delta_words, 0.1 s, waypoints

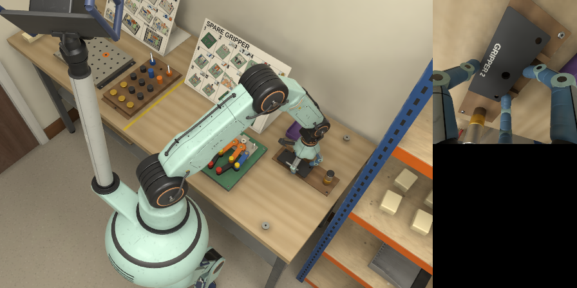R 326 1299 777, 0 100 0, 65 0 76, 66, tips 0 -49 146, 29 22 145, -32 21 144. Base. Camera 1322, 0 83 55, 100 0 0

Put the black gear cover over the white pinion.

R left 1 up 2 away 1 tipaway 0 close 15t500516498i496489498m508489496 B500500500
